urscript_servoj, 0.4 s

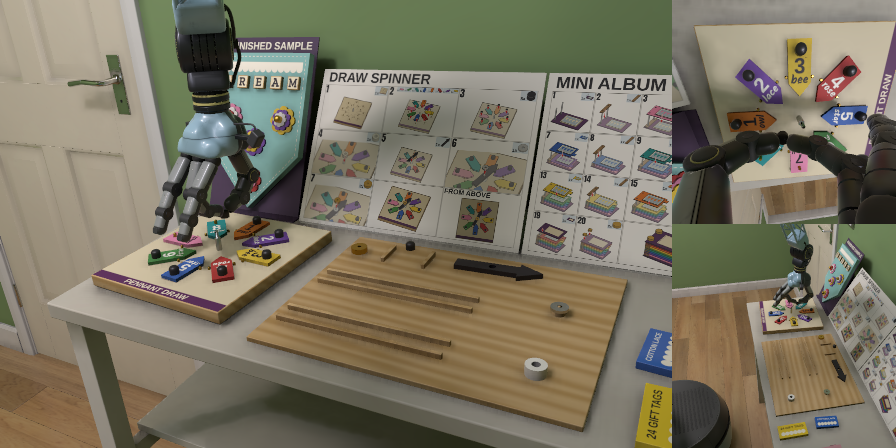R joints 16 75 22 87 -43 31 -134, 740 -3 82, -6 1 -100, -96 28 6, 8, tips 0 -18 158, 30 111 167, 0 13 161, -30 111 167. Torso joints 817. Camera -135 -589 495, 84 36 -40, 36 -93 -8
servoj([0.2770, 1.3030, 0.3763, 1.5116, -0.7498, 0.5411, -2.3306])
rq_move(242)
set_thumb([0.000, -0.018, 0.158])
set_index([0.030, 0.111, 0.167])
set_middle([0.000, 0.013, 0.161])
set_ring([-0.030, 0.111, 0.167])
set_torso([0.817])

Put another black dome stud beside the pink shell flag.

servoj([0.1342, 1.3285, 0.3654, 1.5023, -0.7402, 0.5159, -2.2046])
rq_move(255)
set_thumb([0.000, -0.015, 0.157])
set_middle([0.000, 0.010, 0.159])
